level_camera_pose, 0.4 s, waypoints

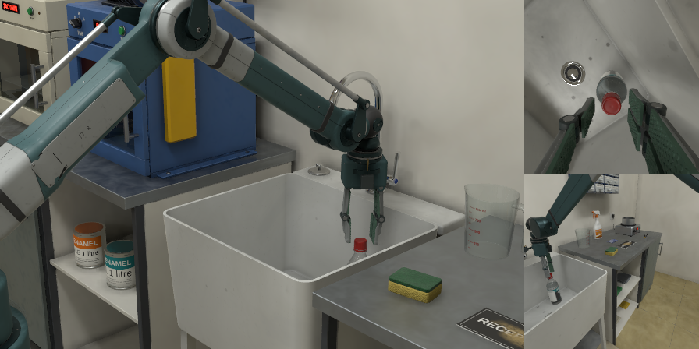R 258 862 1966, 0 100 0, 100 0 6, 56. Camera 1128, 0 34 94, 100 0 0
R565715741500600500600500506056

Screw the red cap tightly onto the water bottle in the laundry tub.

R562701733510599508599489504056
